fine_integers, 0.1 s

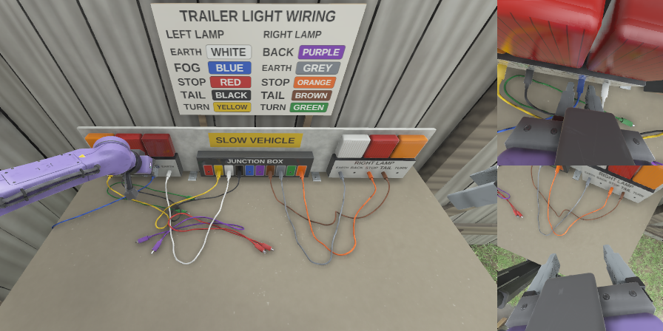R 378 -406 302, 31 21 -93, 55 -84 0, 80. L 616 335 77, 51 1 -86, 1 -100 0, 23. Base. Head 0 46. Camera 131 0 621, 69 1 -72, 1 -100 0
37756,-40632,30241,-28528,-8493,-5590,8011,61580,33472,7740,-30226,-132,-8379,2309,0,0,0,81,8090

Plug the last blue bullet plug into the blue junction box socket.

37655,-40612,30241,-28529,-8494,-5600,8011,59181,36223,9729,-29566,-3404,-8191,2309,22,0,-1,81,8090
